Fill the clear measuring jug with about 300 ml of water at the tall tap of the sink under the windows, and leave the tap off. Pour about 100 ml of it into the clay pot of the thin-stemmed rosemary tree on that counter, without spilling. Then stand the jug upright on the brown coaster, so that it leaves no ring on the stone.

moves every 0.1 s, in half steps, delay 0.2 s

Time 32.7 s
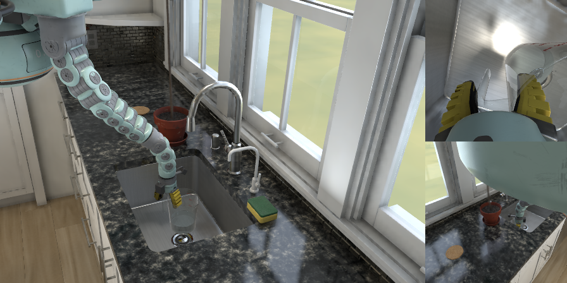C530 R469749565500600500585500447056e443666558

R498502500500500500490
R500502498500500498490
R500502498500500498490
hold
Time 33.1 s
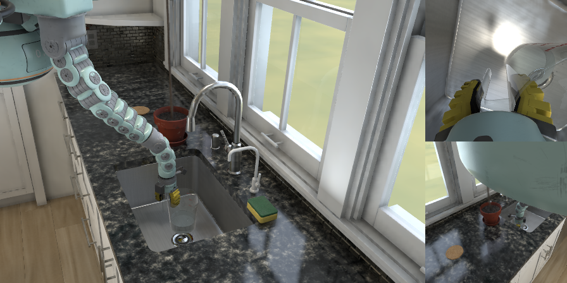C530 R468749565499600500585501447048e443666557

hold
hold
hold
hold
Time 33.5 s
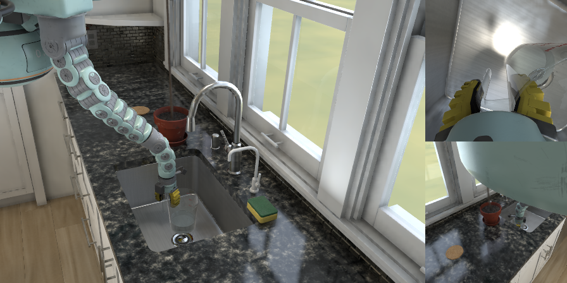C530 R468749565500600501585501447048e442666557

R500494498e495496503
R500484498e495486503
R502468500e495470503
R506454499e489462504
